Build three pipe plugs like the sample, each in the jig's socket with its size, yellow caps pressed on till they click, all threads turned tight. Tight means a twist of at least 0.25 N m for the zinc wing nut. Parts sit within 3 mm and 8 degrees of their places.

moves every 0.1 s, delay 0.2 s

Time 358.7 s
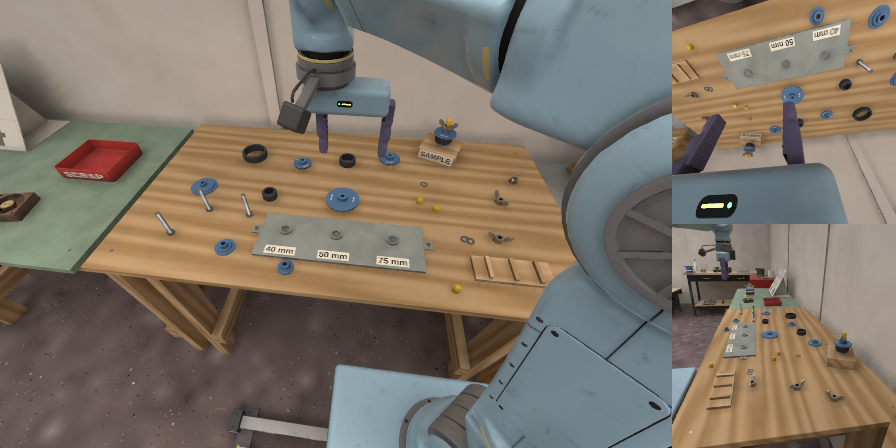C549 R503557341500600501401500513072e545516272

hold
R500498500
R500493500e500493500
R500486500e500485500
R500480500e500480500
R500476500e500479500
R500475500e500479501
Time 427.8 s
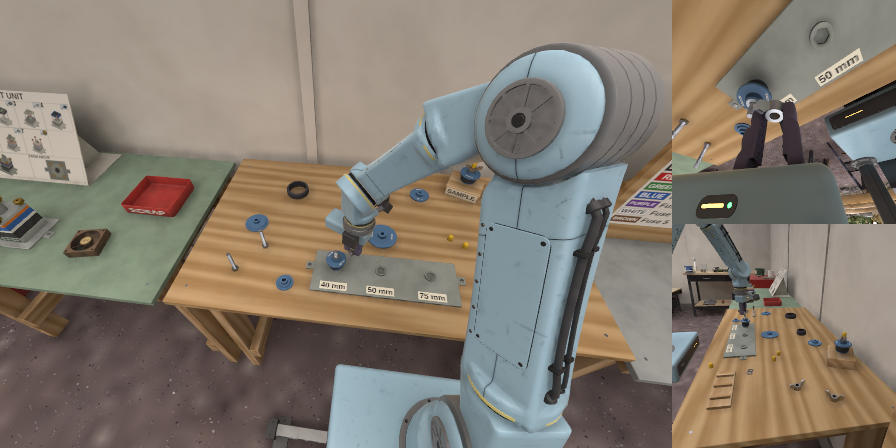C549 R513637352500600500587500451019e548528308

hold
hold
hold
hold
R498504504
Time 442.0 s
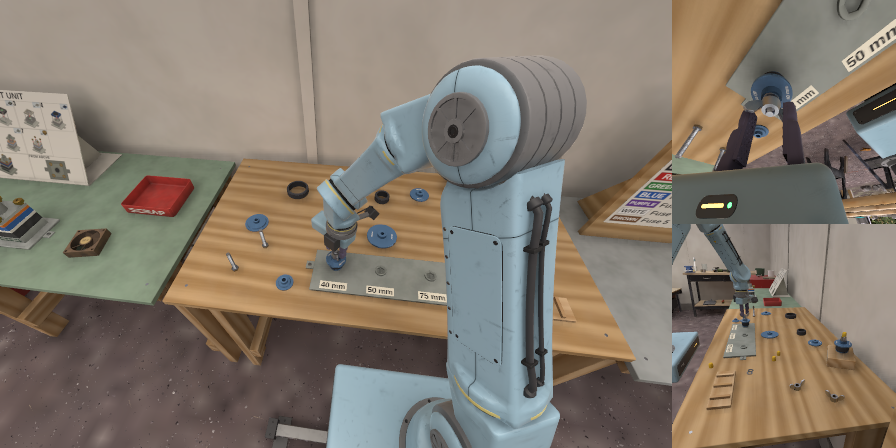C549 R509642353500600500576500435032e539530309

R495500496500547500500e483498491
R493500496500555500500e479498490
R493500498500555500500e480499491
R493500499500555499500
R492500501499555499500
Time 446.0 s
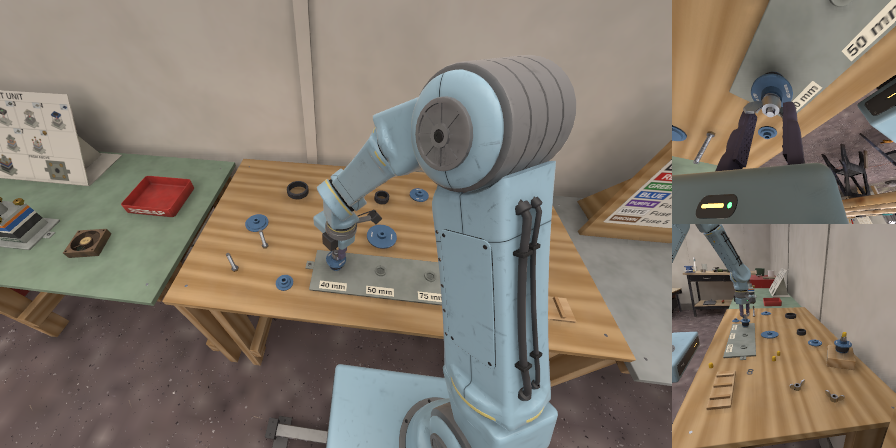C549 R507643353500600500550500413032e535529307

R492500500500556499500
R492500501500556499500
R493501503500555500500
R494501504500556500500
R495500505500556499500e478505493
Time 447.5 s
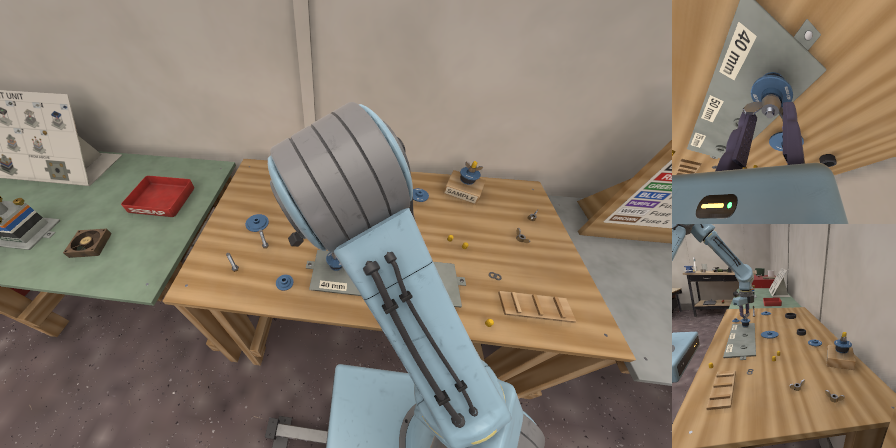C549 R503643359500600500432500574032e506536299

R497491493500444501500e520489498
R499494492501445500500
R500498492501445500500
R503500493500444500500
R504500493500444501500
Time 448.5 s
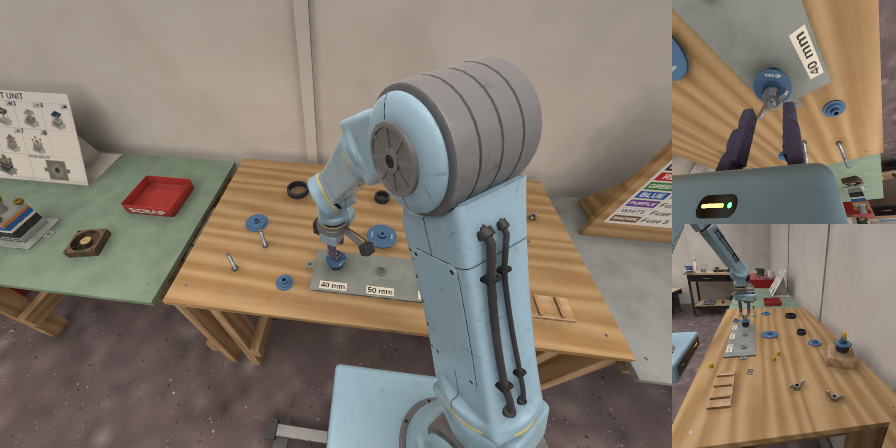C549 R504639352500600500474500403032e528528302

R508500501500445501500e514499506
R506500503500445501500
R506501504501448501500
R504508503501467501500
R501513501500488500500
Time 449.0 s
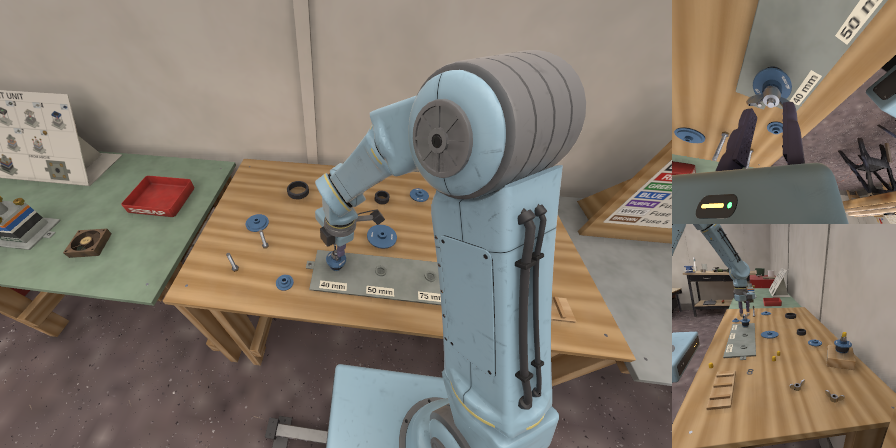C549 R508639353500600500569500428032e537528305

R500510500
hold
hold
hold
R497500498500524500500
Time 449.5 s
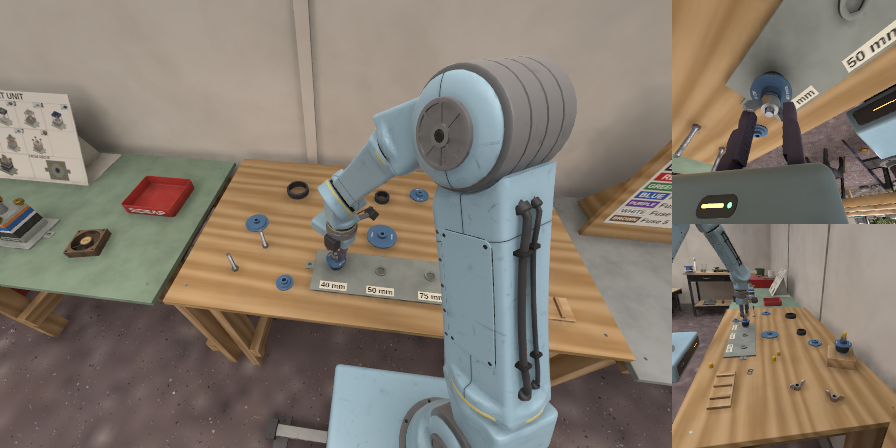C549 R509643353500600500576500435032e537529308

R495500497500547500500
R493501497500556499500
R493501498500556499500
R492500499500555500500
R492500501500555500500e479503492
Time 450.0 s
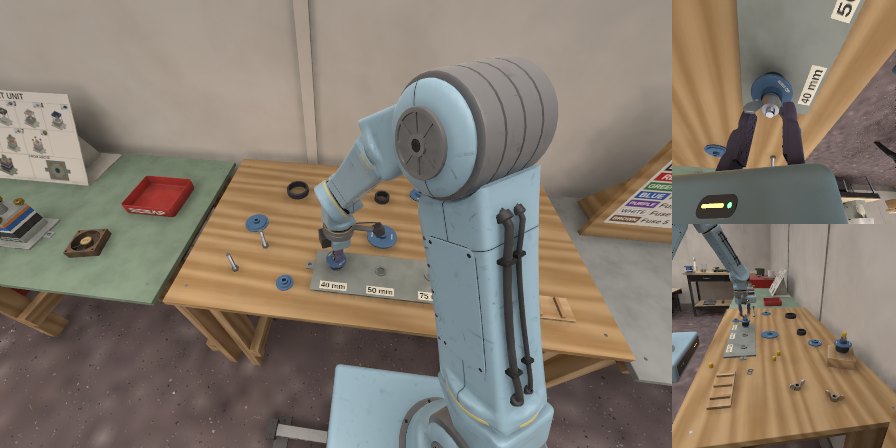C549 R506643352500600500520500402032e532529306

R493500503499556499500e477504492
R493501504499556499500e478505494
R495501505500555500500e480505495
R496501506500555500500
R497500507500555499500
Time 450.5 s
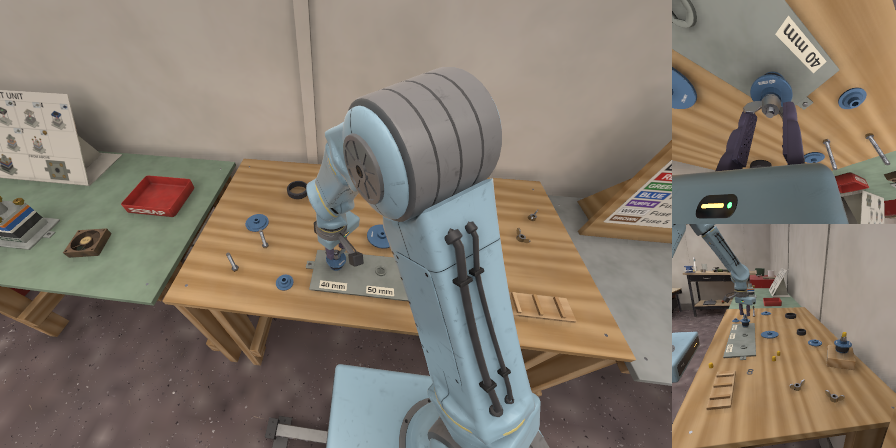C549 R502643354500600500418500443032e518531301

R499500508500556499500
R500501508500555500500
R502501508500556500500
R504501507499555499500e477511495
R504500505499547500500e479510495
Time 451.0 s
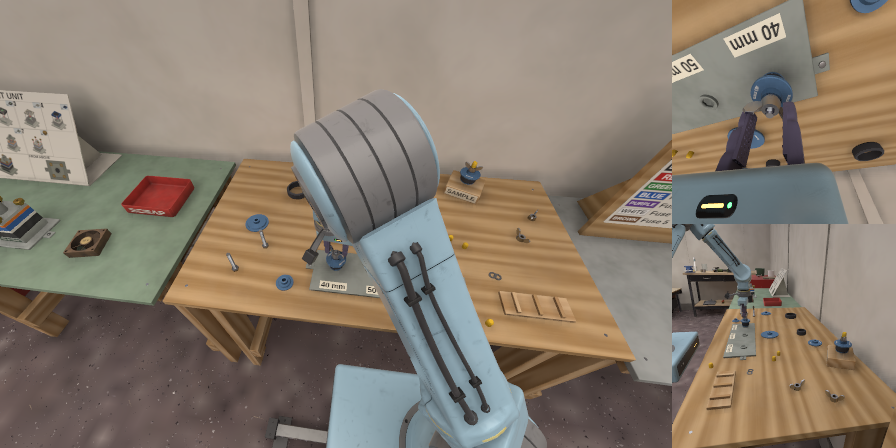C549 R502643358500600500410500543032e508535299

R500497501500508500500e497500497
R497493497500467500500
R497490494500447500500
R498491493501444501500
R499495492500444501500
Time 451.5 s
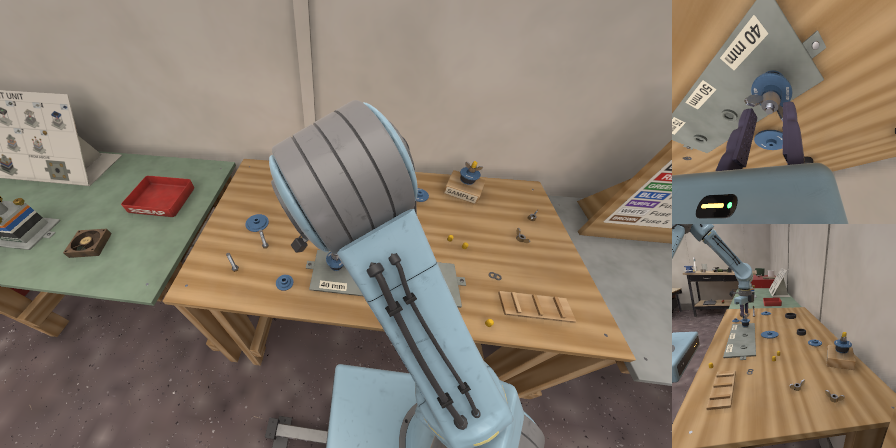C549 R502640358500600500407500537032e509534298

R501498492500444500500
R502500493500444500500e517494502
R503499493501444501500e517494502
R504500494500444501500
R506499495500445500500
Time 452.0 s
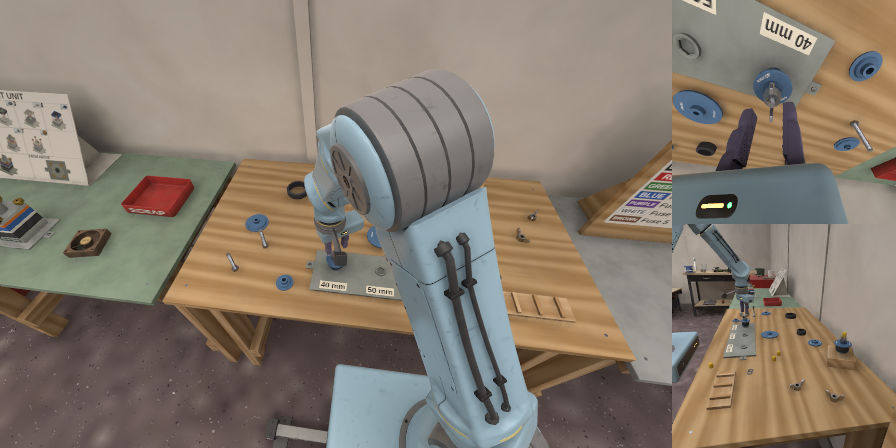C549 R502639354500600500416500446032e518530299

R507500497500445500500
R508500498500444501500
R508500500500445501500
R507500502501444501500
R506500503501445501500e515500507
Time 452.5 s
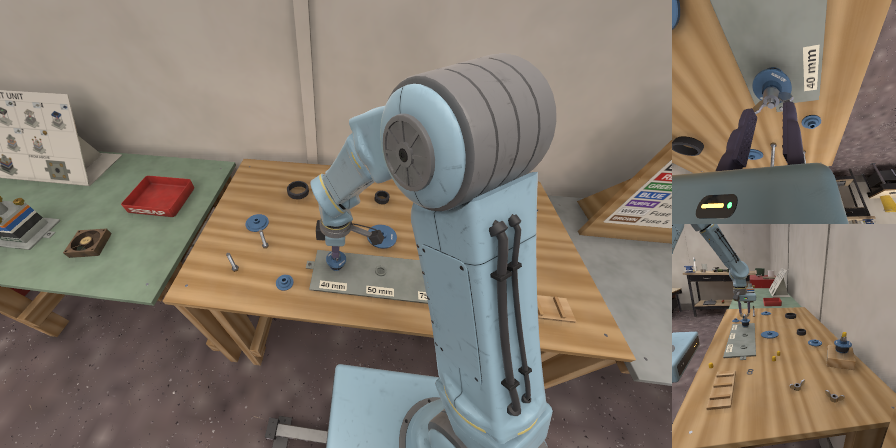C549 R506639352500600500505500400032e528528302

R506501504500448500500e513501507
R504507502500467500500e507504509
R502513501e500506510
R500510500
hold
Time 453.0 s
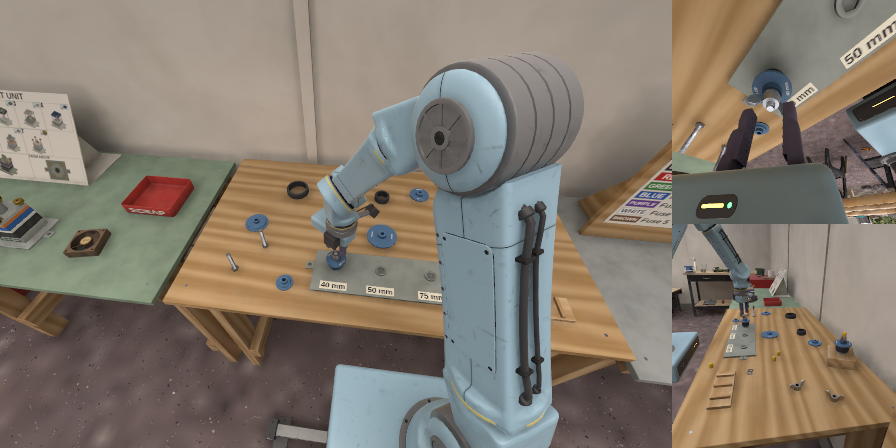C549 R509642353500600500576500435032e536529307

hold
hold
R498500498500523500500
R495500497499547500500
R493500496499555500500
R493500498500556499500
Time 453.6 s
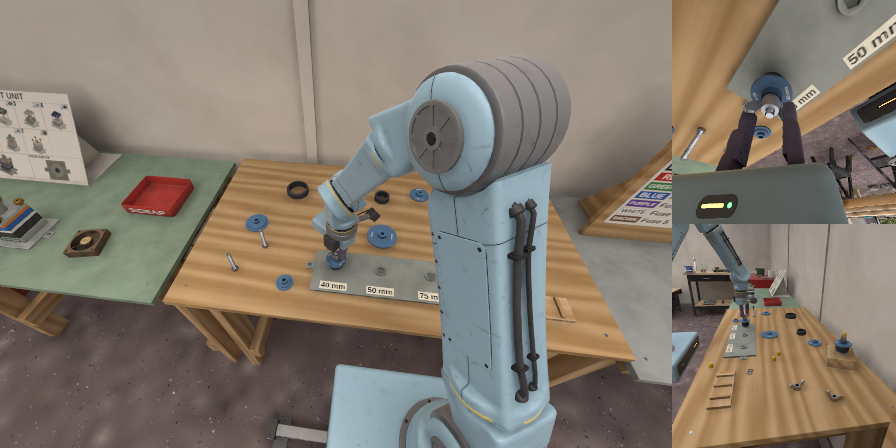C549 R508643353500600500567500425032e534529307

R492500499500556499500
R492500501500555499500e477503492
R493500503500555499500e476504492
R493501504500556499500e478505493
R495501506500556500500e480506494
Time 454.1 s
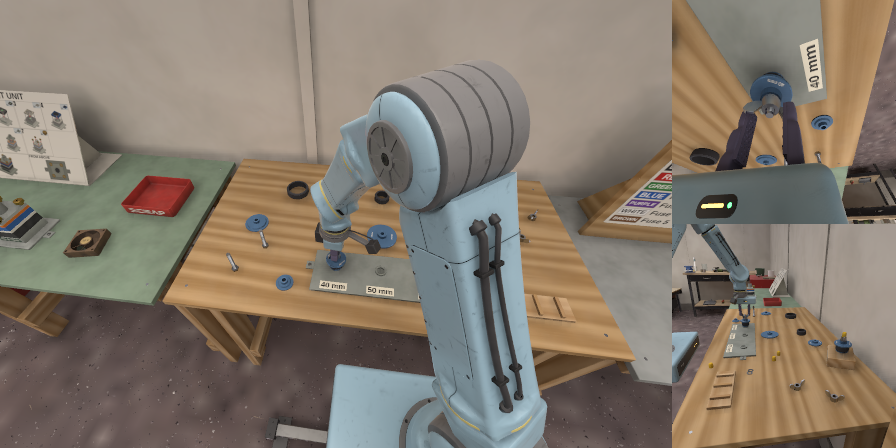C549 R504643352500600500469500405032e524530303

R496501506500556500500e479507495
R497500507500556500500e479507496
R498500508499556499500e479509496
R500501508499556499500e479510496
R502501508500554500500e479510496
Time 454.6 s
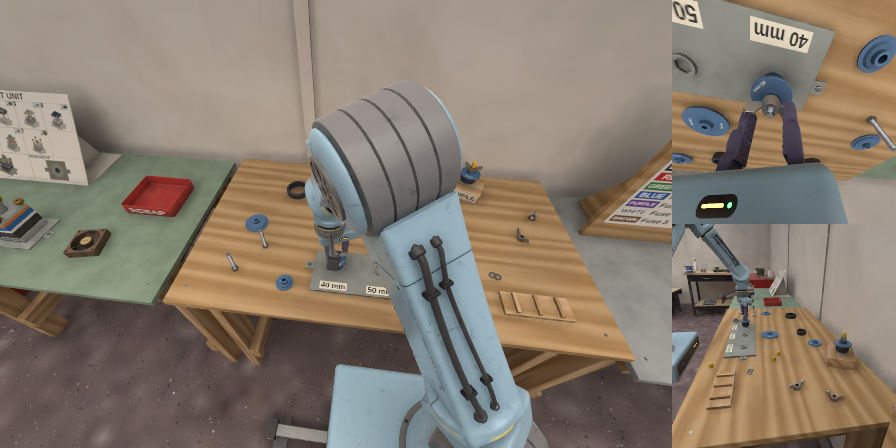C549 R502643356500600500400500492032e510534299

R504501507500556500500
R504500506500549499500
R501497501500508500500
R497493496500467501500
R497490494500447500500
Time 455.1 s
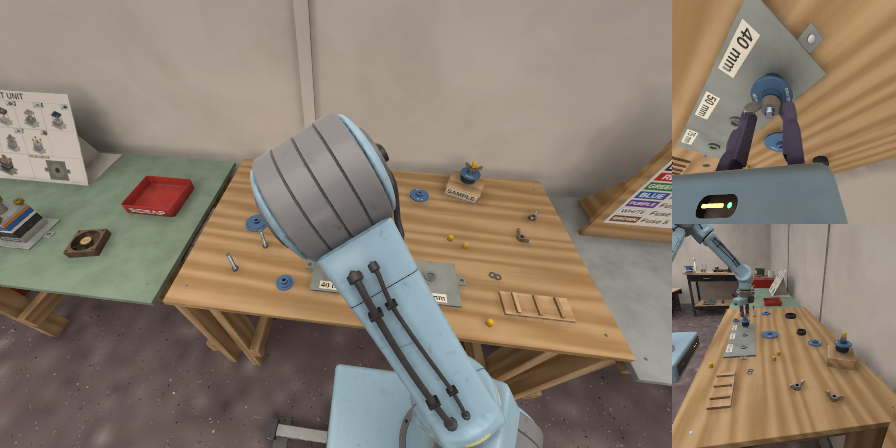C549 R503643359500600500431500573032e501538297

R497491493500443500500
R499495492500444501500
R501498492500444501500e519491501
R502499493501445500500
R503500493501444500500
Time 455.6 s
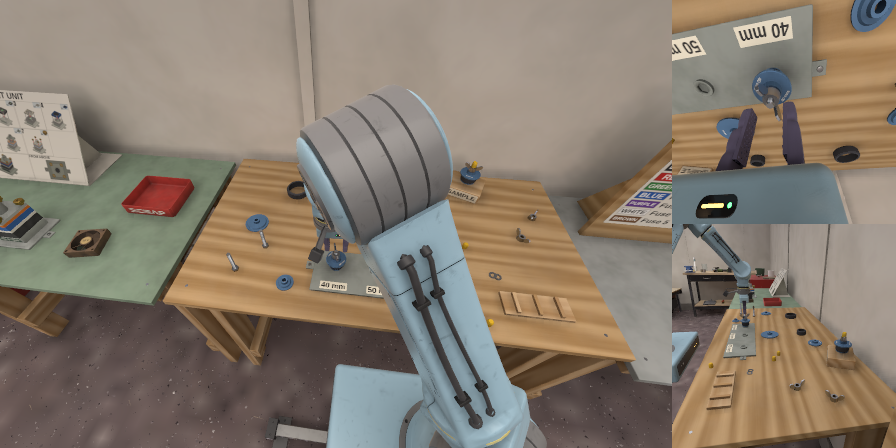C549 R502639356500600500400500495032e513532298

R506500494500445501500
R506500495500444501500
R506499497500445501500
R507500498500444500500
R508500500501446500500e515498505
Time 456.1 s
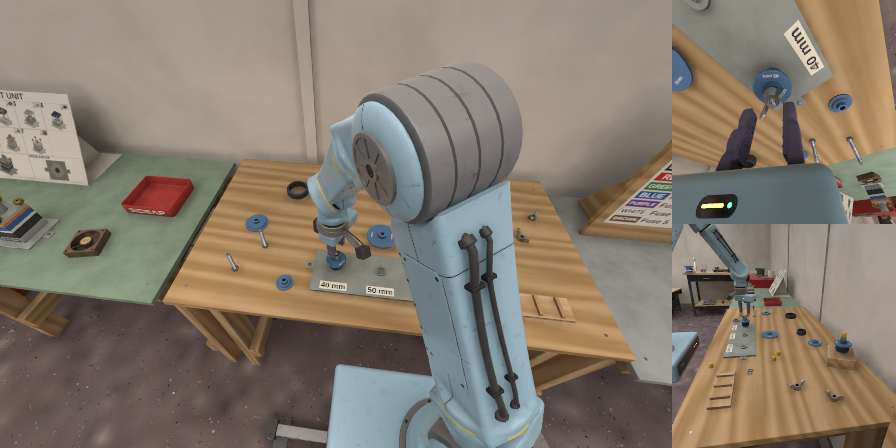C549 R504639353500600500454500411032e523529300

R508500501501445501500e515499506
R507500503500444501500
R506501504500448500500
R503507503500468500500
R501513501500489500500
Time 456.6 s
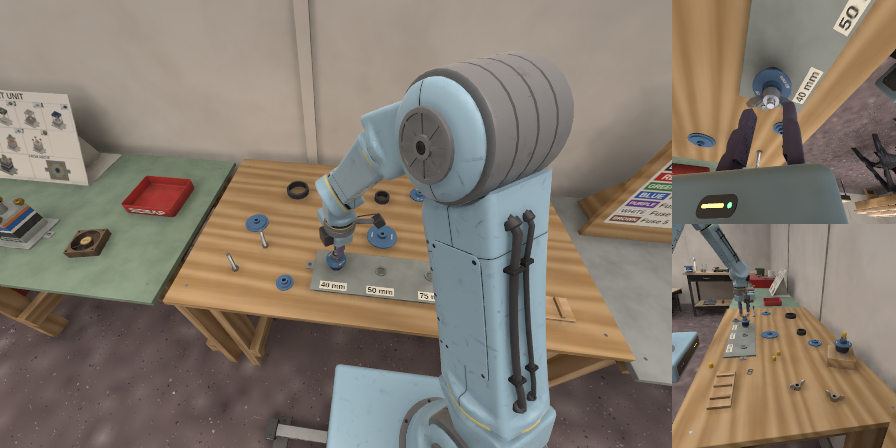C549 R508639353500600500563500422032e534528305

R500510500
hold
hold
hold
R498500499500523500500
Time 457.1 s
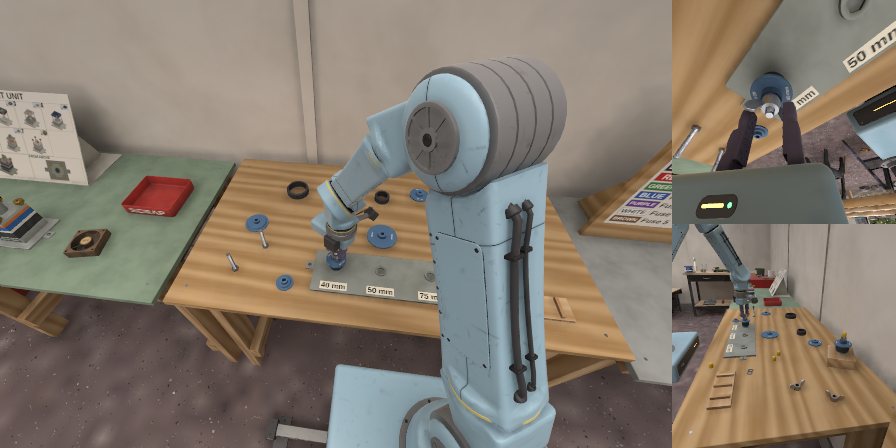C549 R508643353500600500576500435032e534529307

R495500497500547500500
R493500496500556500500
R493501497500555500500e479501490
R492501499499555500500e477503491
R492500501499555499500
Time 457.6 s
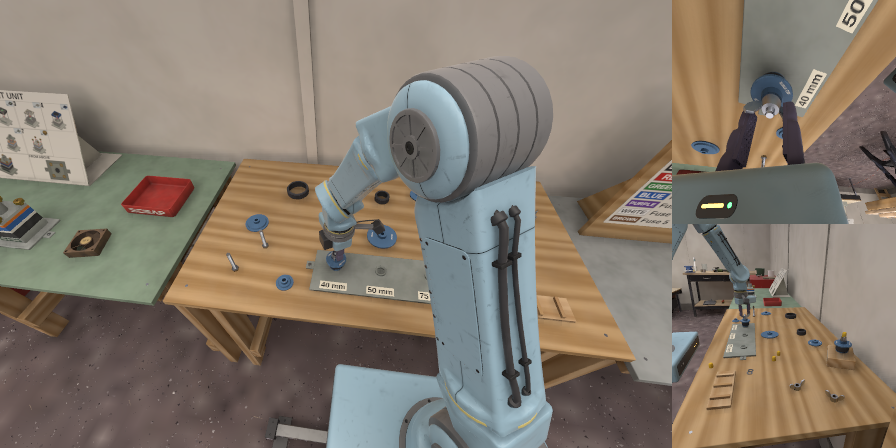C549 R506643352500600500520500402032e527529304

R493500503500555499500
R494500504500555499500
R495501506500556499500
R496501507500556499500
R497500507500556500500e477508495
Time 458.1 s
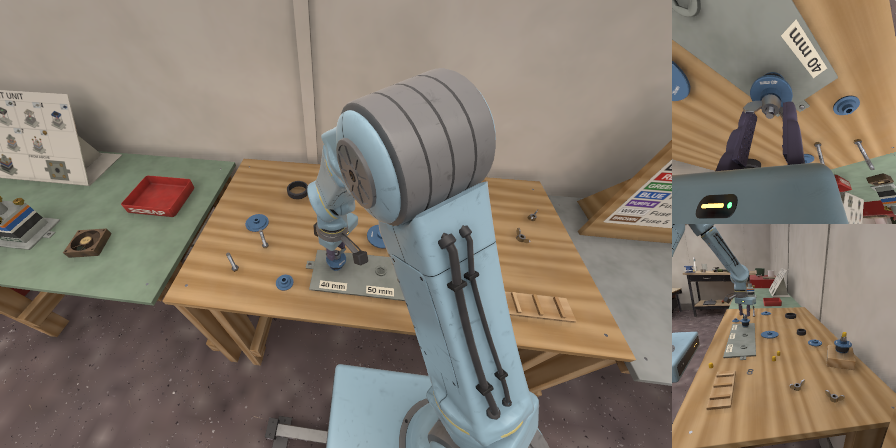C549 R503643353500600500425500433032e516532300

R498500507500555500500e477509495
R500501508500555500500e478511495
R502501508499555500500
R504501507499556499500
R504500506500549499500
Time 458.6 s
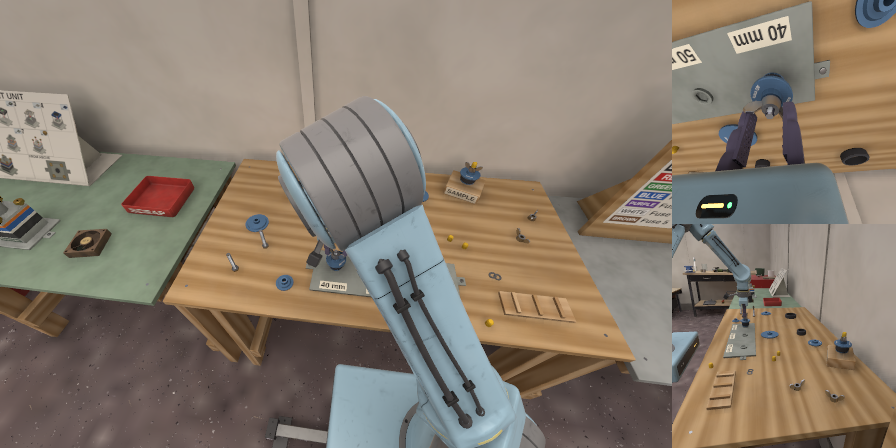C549 R502643357500600500402500522032e506536298

R500497501500509500500
R497493496500467501500
R498490494500447501500
R497491493501443500500e522486499
R499495492501443500500e519489500
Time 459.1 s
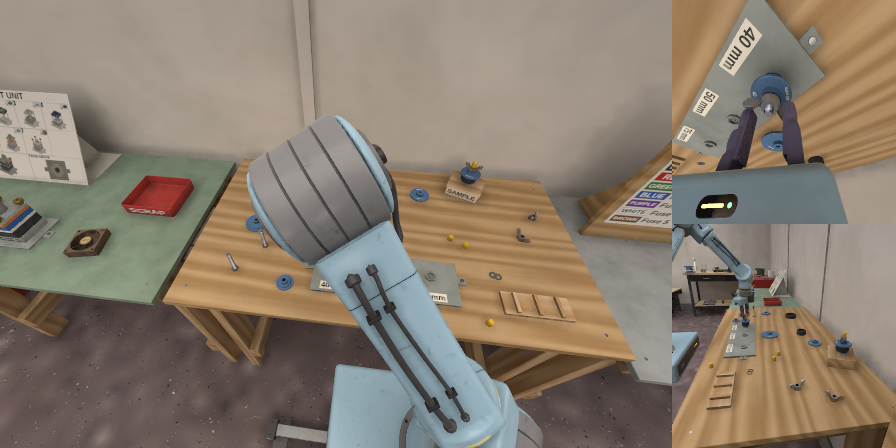C549 R502641358500600500412500547032e506535297

R500498492500444500500
R502499493500445500500
R503500493500445501500
R505500494500445501500
R507500495500444501500
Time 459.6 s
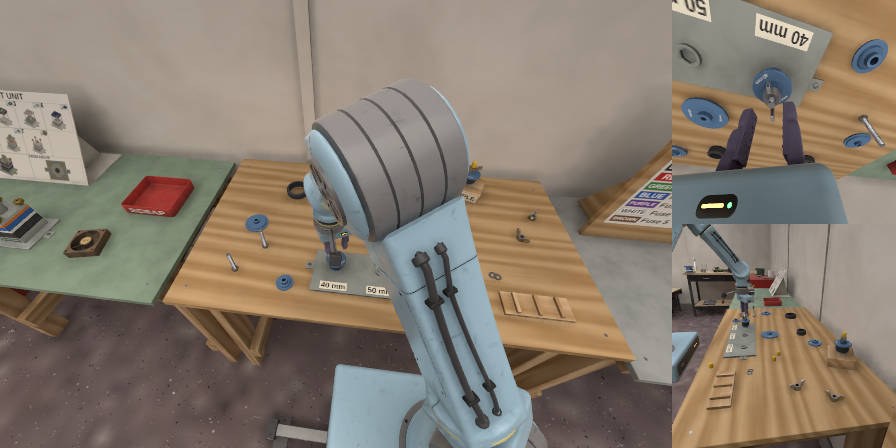C549 R502639354500600500416500446032e518530298

R507499497501445501500
R507500498501445500500e516497505
R507500500500445500500e514498505
R507500502500445500500e516499507
R508499503500445501500e518499508
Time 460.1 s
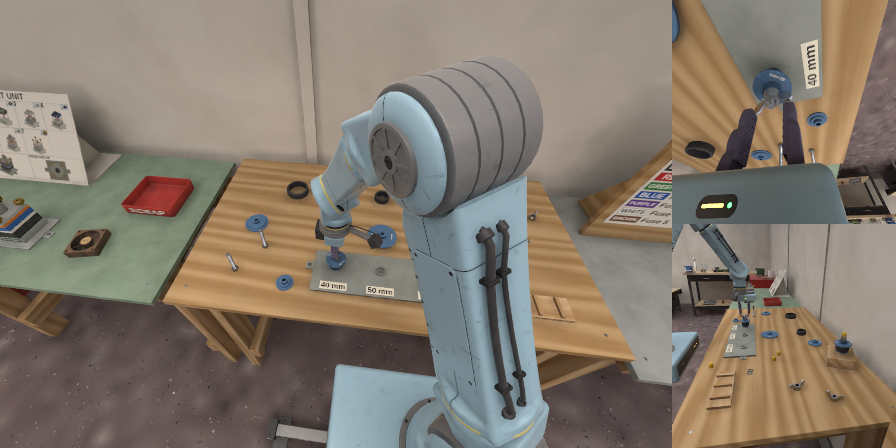C549 R505639352500600500495500400032e526528301

R506501504500448501500
R503508503500468500500
R501513501500488500500
R500509500
hold
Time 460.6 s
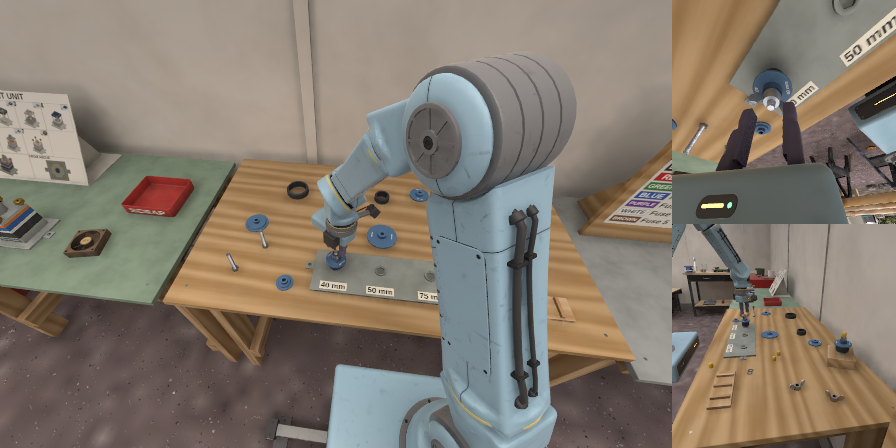C549 R508641354500600500575500434032e533529305

R500501500
hold
R500500499500504500500
R498500498500523500500
R495500496500544500500
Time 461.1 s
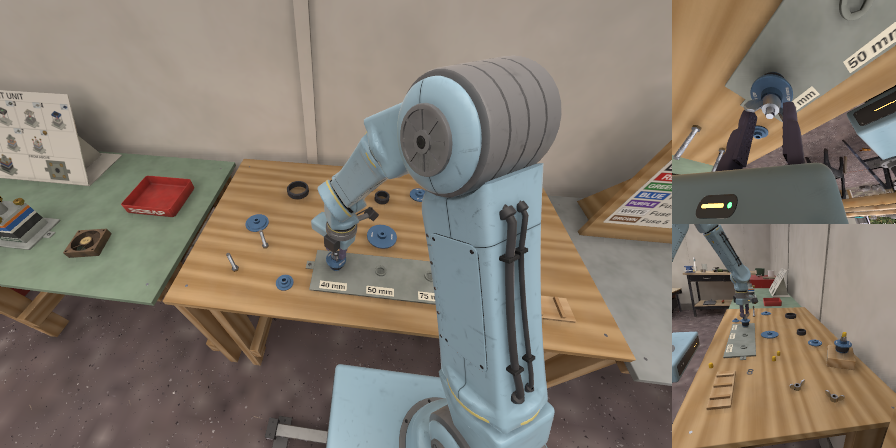C549 R509643353500600500575500434032e533530307

R493500496500555500500
R493500498500556499500
R492500500499556499500e477503491
R492501501499555500500e477504491
R493501503500556500500
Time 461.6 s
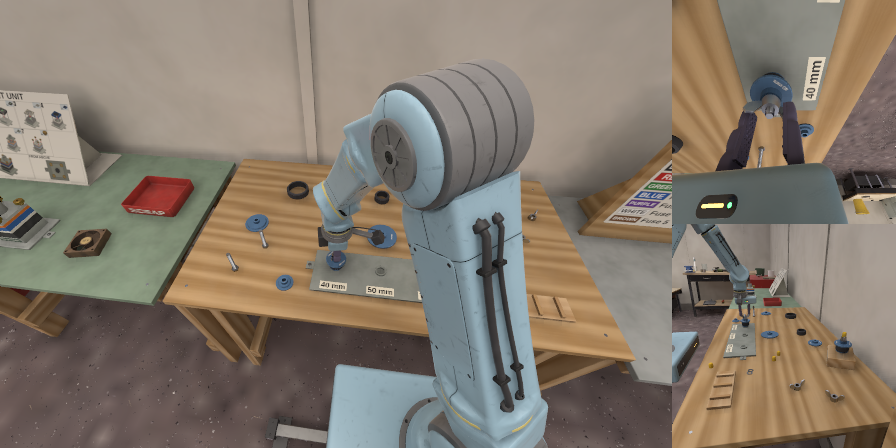C549 R505643352500600500489500401032e524530303

R494500504500556499500
R495500506500556499500
R496501506500555499500
R497501507500555499500
R498501508499555500500e476510495
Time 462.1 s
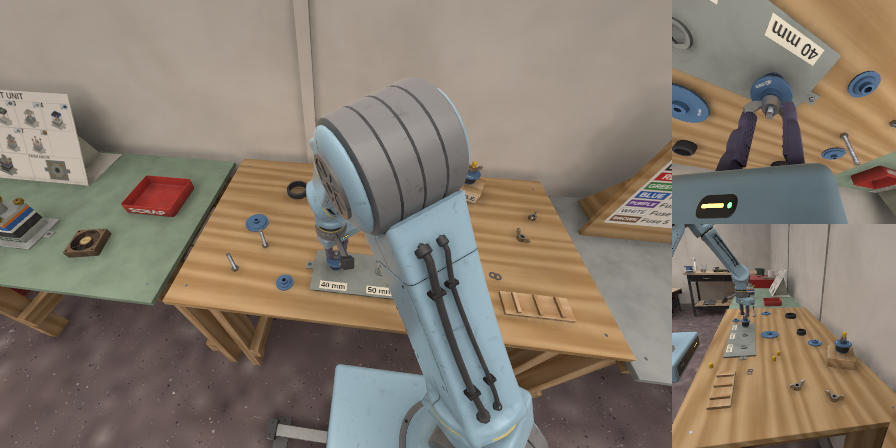C549 R502643354500600500408500461032e513533299

R500501508499556500500e475512495
R502501508500555499500e477512495
R504501507500555499500e478512496
R504500505500547500500e481511496
R501497501500507500500
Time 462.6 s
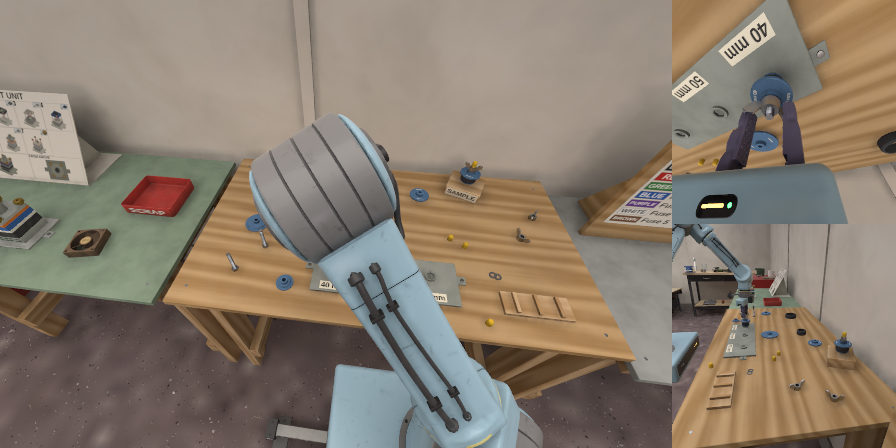C549 R502643358500600500421500561032e500539296

R497493497500466500500
R497490494500447501500
R497491492500445501500
R499495492500445500500
R501498492501445500500e519491502
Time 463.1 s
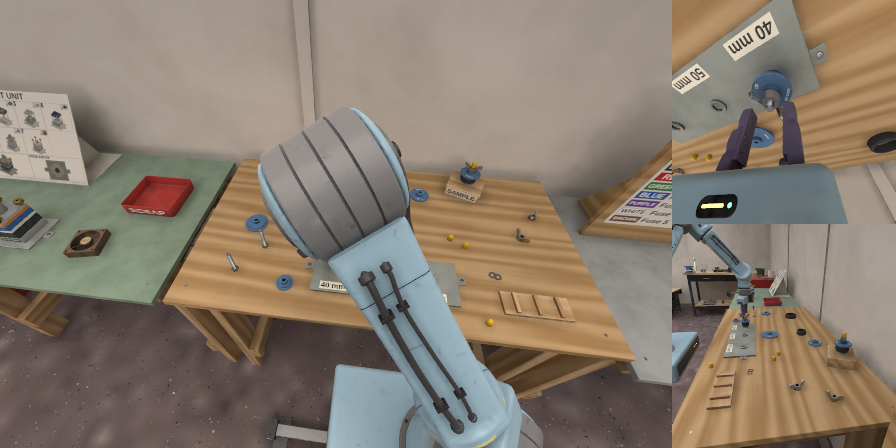C549 R502640357500600500401500516032e507534296

R502499493500444501500e519492503
R503499493500444501500
R505500495500446500500
R506500495501445500500
R507500497501445501500
